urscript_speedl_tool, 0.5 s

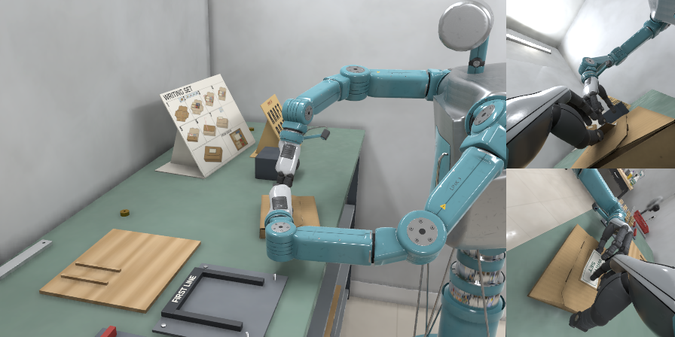R 85 529 1234, -8 97 22, -32 18 -93, 50, tips 15 3 124, 15 91 125, 6 44 74. L 70 523 1134, 4 55 84, 8 83 -55, 20, tips 15 -29 124, 21 -63 126, 4 -63 126. Base. Camera 583, 0 35 94, 100 1 0

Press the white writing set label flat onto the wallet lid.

speedl(in_tool([0.000, 0.000, 0.000, 0.00, 0.00, 0.00]), a=5) # right
rq_move(119) # right
set_thumb([0.000, 0.000, 0.000]) # right
set_index([0.000, 0.000, 0.000]) # right
set_middle([0.000, 0.000, 0.000]) # right
speedl(in_tool([-0.003, 0.017, -0.023, 0.00, 0.00, 0.00]), a=5) # left
rq_move(207) # left
set_thumb([-0.002, -0.001, 0.000]) # left
set_index([0.000, 0.000, 0.000]) # left
set_middle([0.000, 0.000, 0.000]) # left
set_base([0.000, 0.000, 0.000])
